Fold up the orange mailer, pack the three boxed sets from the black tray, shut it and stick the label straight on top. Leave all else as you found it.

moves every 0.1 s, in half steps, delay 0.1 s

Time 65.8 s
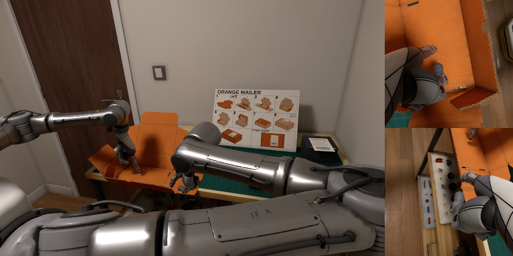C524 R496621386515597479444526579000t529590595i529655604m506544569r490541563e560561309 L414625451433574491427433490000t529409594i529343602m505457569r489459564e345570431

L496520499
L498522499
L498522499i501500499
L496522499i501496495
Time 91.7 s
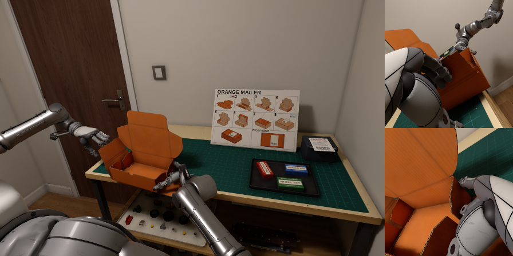C524 R465635436408531525529511595098t508482630i526647613m506543569r490538610e533632317 L396618465546588484417548529069t511493634i525405636m506409635r489405631e304592414

L547496480498502495500m501494500e516506508
L547500480501502503500m501493500e516500510
Rr499502500 L548506479503500510500e514496509
L545508480504500512500m500493500e517492512
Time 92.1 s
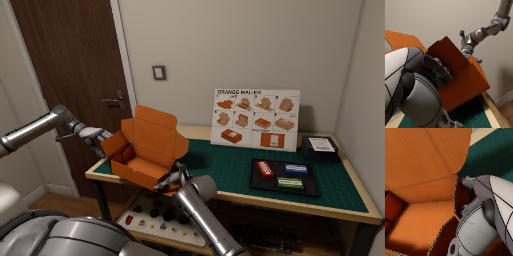C524 R465634436408530525530511595099t508481630i524649612m506543569r490538610e533632316 L405618462548586483419551528070t511493634i525405636m507408635r489405631e306592415

Rr499503500 L545512482505502515500m500493500
Rr500504502 L540520482508502520500
R485520499r500506504 L541528480507502523500i501497499
Rr500506505 L531524483506502519500i501494499m500492500
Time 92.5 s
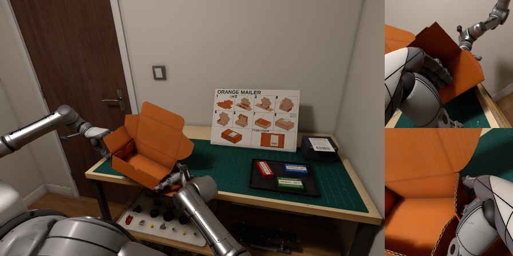C524 R466635436408530525530513595101t507480629i525650611m506543569r488538608e533632316 L410619460542590486415544529066t511493634i524412636m507410635r489405631e308590417

Li501490500m500488501
Li501488500m500484501
L525520488i501486500m500482501
Li501484500m500480500r500498500
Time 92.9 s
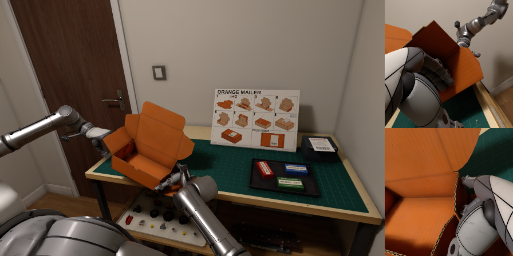C524 R466635436408530525530514594101t508480629i526650611m506543569r487538609e533632316 L411619460541590488414543529063t511493634i524414635m506414635r489406631e308590417

Li501483500m500478500
Li501481500m500477500
Li501479500m500475500r500498500
Li501478499m500474499r500498500
Li502477499m500473499r500498500
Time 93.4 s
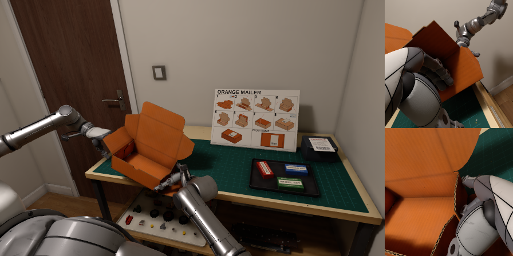C524 R466635436408530525530514594101t508480629i526650611m506543569r487538609e533632316 L410619460540591487414542529064t511493634i524413635m506413635r489405631e308590417

Li502475498m500472498
Li502474498m500470498r499498500
Li502473497m500469498
Li502472496m500469497
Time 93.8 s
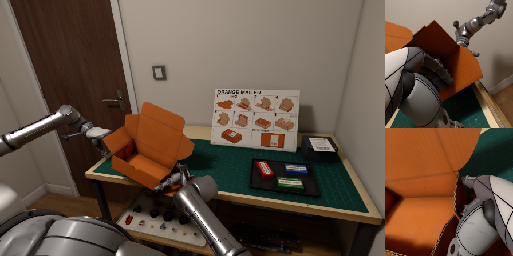C524 R466635436408530525530514594101t508480629i526650611m506543569r487538609e533631316 L410619460539591487414541529066t511493634i525412636m507410635r488404631e308589417

Li502471496m500469497
Li502470496m500469497r501501500
L524516487501502504500i502470496m500469497
L513508492497502497500i501470495
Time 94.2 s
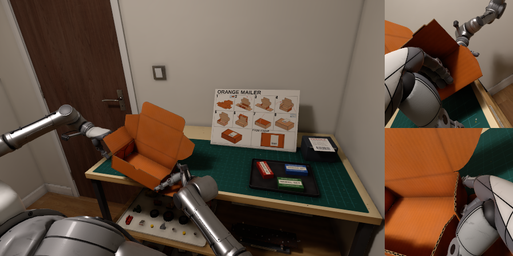C524 R466635436408530525530514595101t507480629i526650611m506543569r487538609e534631316 L410619460540590487414543529070t511493634i525409636m507406635r489404631e308590417

L503506497496502492500i501470495m500471497
L493504502498502493500i501474494
L485504505499500496500m499484499
L478500509499500497500i501488496m499493500
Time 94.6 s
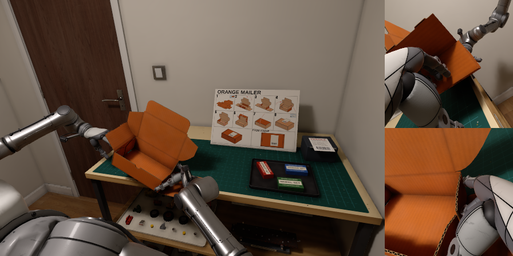C524 R466635435407529524529513595101t507480629i525650610m506543569r488539610e533632316 L408618461548586484419550529091t511493634i526386633m507385633r489404631e307593415

L471500511i500498499m499498500
L466500513i500505502m500503501e492490499
Rr501500501 L465504515501500504500i499510503m500507501e492486499
Rr501500502 L465506515502500507500i499517503m500511501
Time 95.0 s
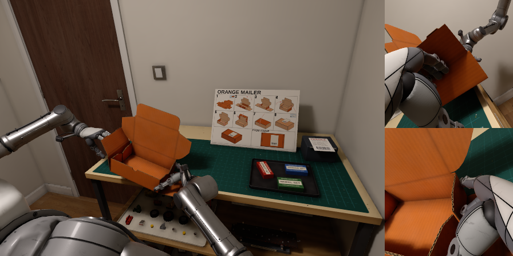C524 R465635436408530524529514595099t508481629i528647614m506543569r487538608e533631317 L401618464548586483419550529089t511493634i526388633m506388635r489404631e305592415

Rr501500504 L463508515503500510500i499517502m500513501
Rr501502505 L466508513503500510500m500512501
Ri499491507r501504506 L468510512503500510500m500510500
Ri499490507r501506506 L468514512504500508500m500507500
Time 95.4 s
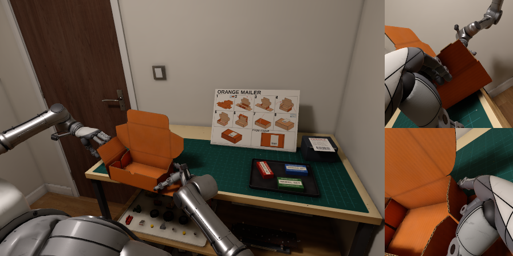C524 R465635436408531523528513595096t508481630i527643617m506543569r488536610e534631317 L393620467542590485415545530073t511493634i525404635m506403636r489404631e303589414

L471516511504500508500
L471518511503500510500m501500500
L470520513503500510500m500499500
Rr499503498 L465518515503500510500
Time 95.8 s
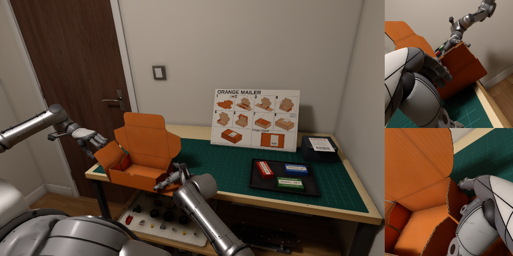C524 R465635436408532523528512595095t508482630i525641618m506543569r489537611e534631318 L387624470537592487413539531071t511493634i525405635m507406636r489404631e302589414

Rr499505499 L448510522504500512500e497482503
Rr499507500 L426498531504500512500e494472504
Rr500508503 L436490526503500510500
Rr500509506 L468494512
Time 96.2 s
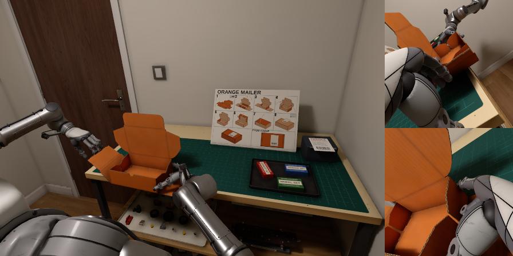C524 R465635436408531523528513595095t508482630i527642618m506543569r488538606e533631317 L373625475530595490410532531072t511493634i525405635m506406636r489404631e300585414

Rr501509509 L495498502
hold
Rr499498503
Rr500496501
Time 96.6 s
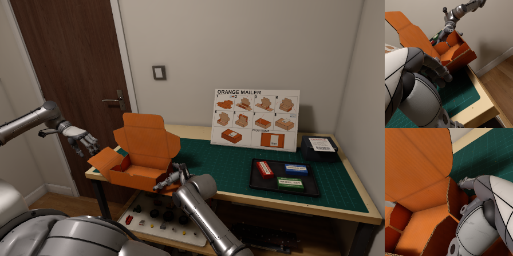C524 R465635436408531523528513595095t508482630i527642618m506543569r488539609e533631317 L373625476529595490410531531072t511493634i525405635m506406636r489404631e300584414

Rr502495501
Ri499490507
Ri499490507r501499501 L501500496
Ri499489507r501502500
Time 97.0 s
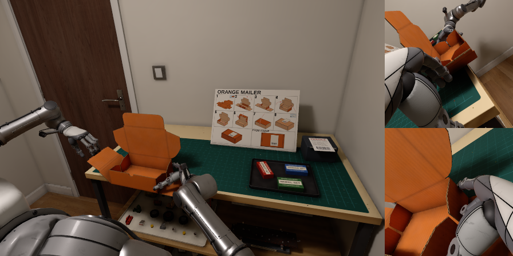C524 R465635437408531523528512595095t508481630i526640619m506543569r489536611e534631318 L373625476529595490410531532072t511493634i525405635m506406636r489404631e300584414

hold
hold
hold
Rt499495498i501504497r499503500
Rt499491495i501506494r499505500
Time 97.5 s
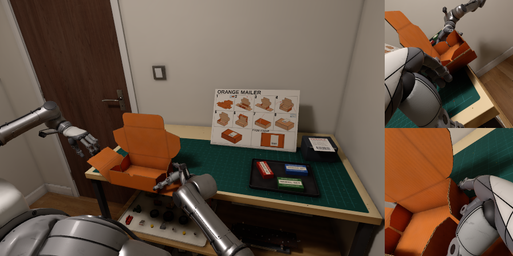C524 R465635437408531523528512595095t508481630i524640619m506543569r489536610e534631318 L373625475529595490410531531072t511493634i525405635m506406636r489404631e300584414

Rt498486492i501507493r499506501
Rt499487492i500505495r500507502
Rt499494496i500501499r500506505
Rt500501500i499495505r501505507
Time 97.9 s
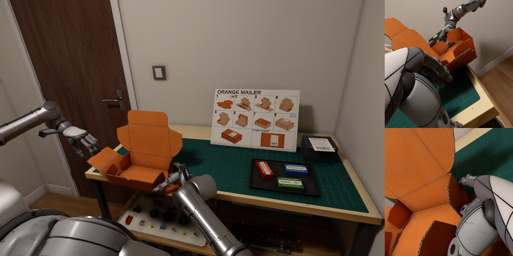C524 R464635436408531523528513595104t506467622i525649611m506543569r488539607e533631317 L373625475529595490410531532072t511493634i525405635m506406636r489404631e300584414

Rt500504503i499494506r501503506
Rt500504503r501501505
Rt500505503r500500504
Rt501506504r501500503
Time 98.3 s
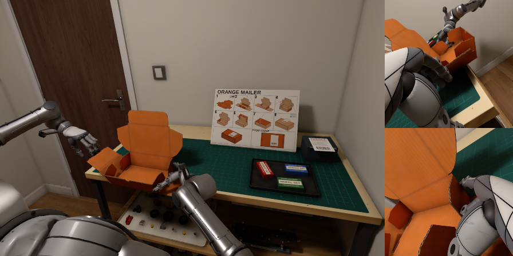C524 R464635436408531523528512595104t506470624i524647614m506543569r489539611e533631317 L373625475529595490410531531072t511493634i525405635m506406636r489404631e300584414

Rt501506503r501500502
Rt501507504r501500499 L500498500
Rt500503501r500500497
Rr500502497
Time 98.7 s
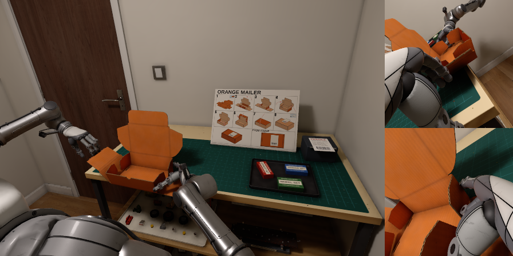C524 R464635436408531523527512596104t507473626i523646614m506543569r489538611e534630318 L373625476529595490410531531072t511493634i525405635m506406636r489404631e300584414

Rt501505502
Rt501509504r499503498
Rr499503500
Rr500503502
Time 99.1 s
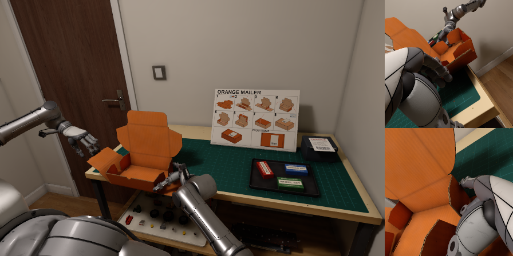C524 R464635436408531523528512595104t507475626i525646614m506543569r488539607e533631317 L373625475529595490410531531072t511493634i525405635m506406636r489404631e300584414

Rr501502505
Rt501507504r501501505
hold
hold
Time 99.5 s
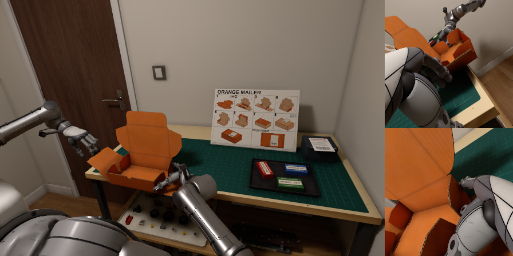C524 R464635436407530522527512595102t507476627i524646614m506543569r489539610e534630317 L373625475529595490410531532072t511493634i525405635m506406636r489404631e300584414

hold
hold
L503518478499496497500
L508536458498492495500
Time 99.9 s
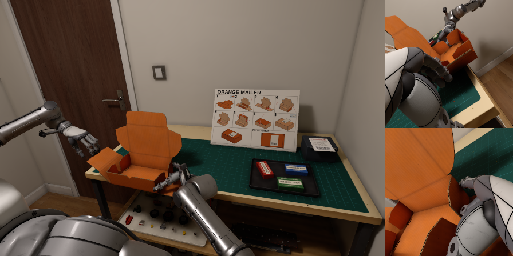C524 R464635436407530522527512596102t507477628i524646615m506543569r489538610e534630317 L373625475529595490410531531072t511493634i525405635m506406636r489404631e299585413

L516534455498492493500
L525516464500494494500
L532492475498498493500
L536474483497500490500
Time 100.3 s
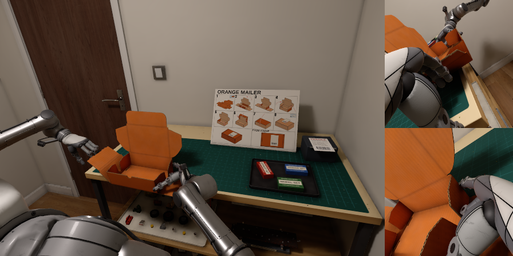C524 R464635436407530522527512595102t507477628i524646615m506543569r489538610e534630317 L377630467534594491410535526072t511493634i525405635m506406636r489404631e294589408

L537466485496500488500
L539468486496500488500e508500507
L541472485496500488500e508500507
L544474484498500489500
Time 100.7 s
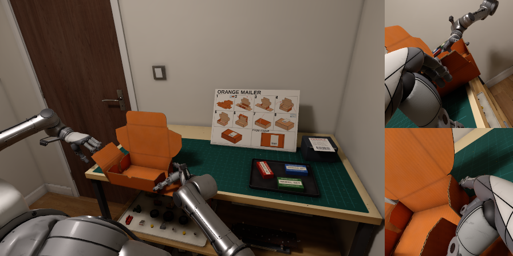C524 R464635436407530522527512595102t507477628i524646615m506543569r489538610e534631318 L385624464541590488413543525072t511493634i525405635m506406636r489404631e295589409

L546476482498500489500m500499500
L546480482498500489500
L548484483497500490500
L546488482497500490500
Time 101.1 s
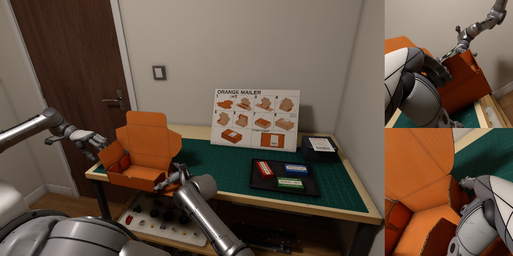C524 R464635436407530522527512595102t507477628i524646615m506543569r489538610e534631318 L395619460548587486417550524072t511493634i525405635m506406636r489404631e297591410

L530492487m501499500
L510498495
hold
Lm500498499
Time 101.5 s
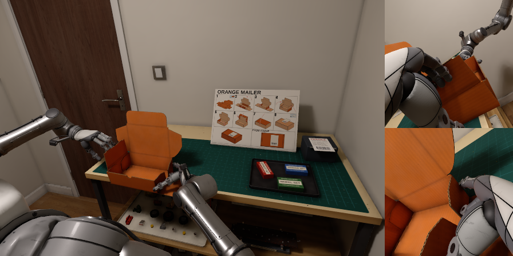C524 R464635436407530522527512595102t507477628i524646615m506543569r489538610e534631318 L401618458551585485418553524072t511493634i525405635m507406636r489404631e298593410

hold
hold
L517502493501500504500
L534504487502500507500e514490513
L544506484503500510500
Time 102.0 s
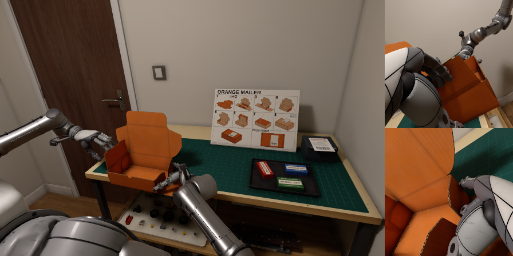C524 R464635436407530522527512595102t507477628i524646615m506543569r489538610e534631317 L403618457549586486418551524072t511493634i525405635m507405635r489404631e299592411

L541508485504500512500m500500501
L536512487507500517500m500501501
L532516488505500521500
L520512492504500514500i500497501
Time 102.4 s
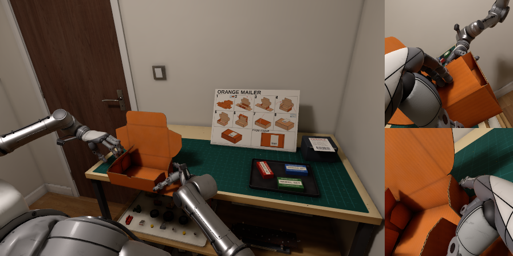C524 R464635436407530522527512595102t507477628i524646615m506543569r489538610e534631318 L410620454540591488413542526071t511493634i525407635m507405635r489404631e304589415

hold
hold
L500502500
Rt501509504r500500499
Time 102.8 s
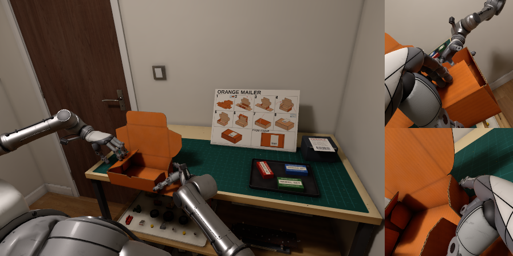C524 R464635436407530522527512595101t507477628i524646615m506543569r489538610e534631318 L412621454536592489411538526072t511493634i525405636m507406635r489404631e304588415

Rt502516506
hold
Rr501501500 Li500499499
Rr501501501
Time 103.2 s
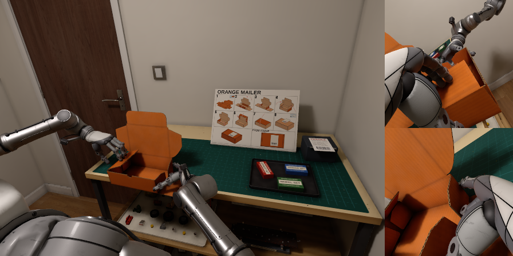C524 R464635436407530522527513596098t508481630i525646614m506543569r488538609e534630317 L412621454536592489411538526071t511493634i525405636m507406635r489404631e304588415

hold
Rr501500502
Li500501500
hold
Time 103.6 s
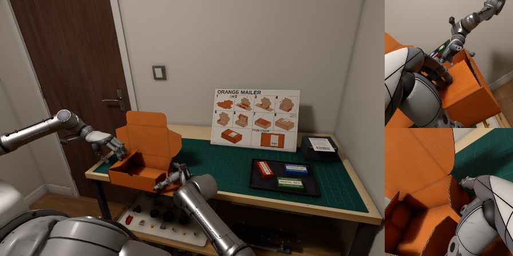C524 R464635436407530522526512596096t508482630i523646614m506543569r489539610e534630318 L412621454537592489411538526072t511493634i525404635m507406635r489404631e304588415

hold
hold
hold
Rt499492496i500500501r499500499 Lm499499500
Rt499490495r499500498
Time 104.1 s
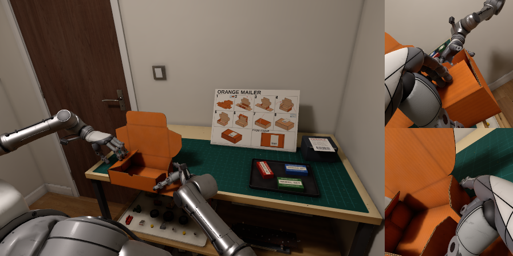C524 R464635436407531522526512596097t508482630i523646614m506543569r489538610e534630318 L412621454537592489411538526072t511493634i525405635m507405635r489404631e304588415

Rt499488494
Rt499495497r500502500
Rt500501500r501503502
Rt500504502i500499500r501504504
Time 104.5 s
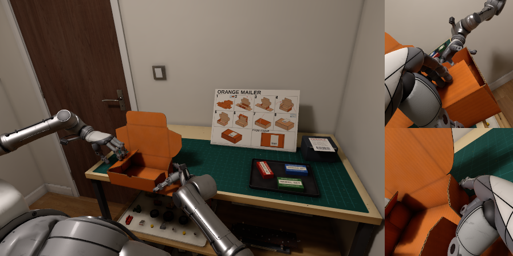C524 R464635436408530523528513595104t507472625i523647614m506543569r488538607e533631317 L412621454537592489411538526072t511493634i525405635m506405635r489404631e304588415

Rt500504502r501504506
Rt500503502 Li500500501
Rr500503506 Lm500500501
Rt500503501
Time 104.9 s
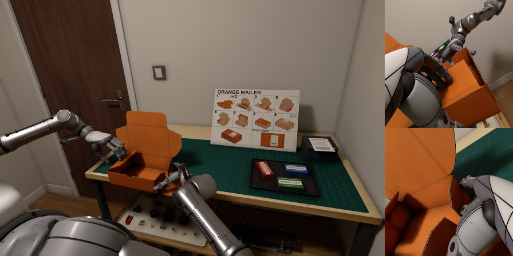C524 R464635436408531523527512596103t507476627i523646614m506543569r489538610e534631318 L412621454537592489411538526072t511493634i525405636m506405635r489404631e304588415

Rt501505502 Li500501500m501501500
Rr500503503
Rt501508503r500503501 L503502499501500503500
Rr500503499 L503504499504498512500
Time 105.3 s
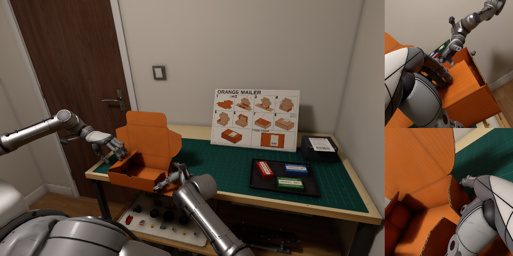C524 R464635436407531522527512596101t507477627i523646614m506543569r489538611e534630318 L412621454536593489411538526071t511493634i525406636m507405635r489404631e304588415

Rt501508503r500503498 L505506498507498523500
L507506498507500528500
L507506498508500526500
L504506499507500517500
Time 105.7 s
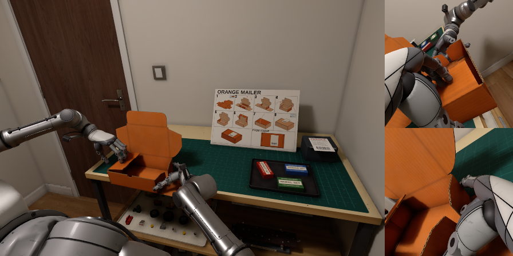C524 R464635436407531522527512596100t508479628i523647613m506543569r489539608e534631318 L412623454520598494406520527072t511493634i525406636m507404635r489404631e307582419

hold
Lm499502500
hold
L500502500499500497500t500499500r500502500
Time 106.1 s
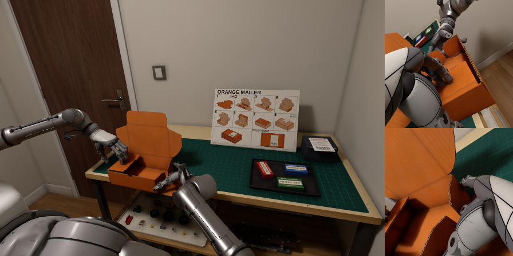C524 R464635436407531522527512596099t508480628i523647613m506543569r489540608e534630318 L412623453517598496405517527072t511493634i525406636m507405635r489404631e308582419

L502506501493502483500t501496500i500503500m500505500r500505500
L503510503487506464500
L505514504484506454500t501496500i500503500m500505501r500505500e496564480
L508516503484506454500t501496500i500504500m500505501r500505500
